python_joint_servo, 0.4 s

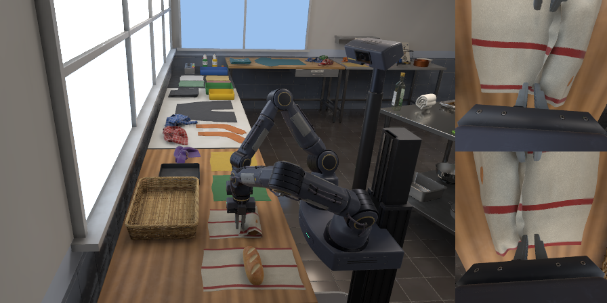R joints -11 37 1 107 -30 43 -54, 440 -131 37, 0 0 -100, 100 0 0, 13. L joints 3 57 43 97 -61 66 -21, 449 12 36, 0 0 -100, -100 0 0, 12. Torso joints 489. Base. Camera 613 1289 905, -8 -92 -39, -100 7 2
right.servo_j([-0.192, 0.650, 0.023, 1.875, -0.530, 0.759, -0.947])
right.gripper.move(0.013)
left.servo_j([0.058, 1.000, 0.757, 1.690, -1.062, 1.153, -0.367])
left.gripper.move(0.012)
torso.move(0.489)
base.move(0.000, 0.000, 0.000)

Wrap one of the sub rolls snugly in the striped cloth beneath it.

right.servo_j([-0.189, 0.677, 0.016, 1.867, -0.539, 0.737, -0.942])
left.servo_j([0.058, 1.019, 0.741, 1.682, -1.076, 1.137, -0.369])
left.gripper.move(0.013)
